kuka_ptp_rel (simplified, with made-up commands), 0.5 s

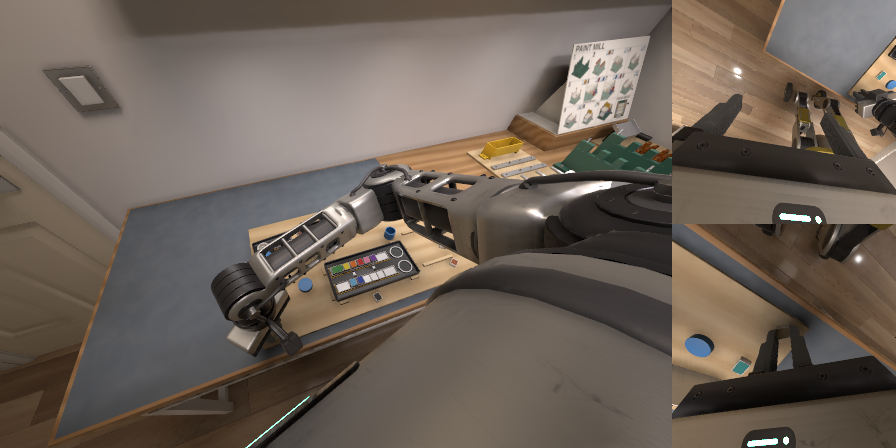R joints 58 18 -96 110 -124 86 64, 287 -7 27, 1 0 -100, -52 85 0, 18. L joints 103 79 -79 130 -72 107 -126, 300 300 321, 0 0 -100, 0 -100 0, 110. Torso joints 466. Base. Head -34 50. Camera 104 -43 534, 53 -36 -77, -56 -83 0

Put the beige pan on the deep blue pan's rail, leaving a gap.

R: PTP_REL {A1 2.14, A2 1.02, A3 2.05, A4 3.74, A5 2.75, A6 2.86, A7 0.88}
R: GRIP(0.0)
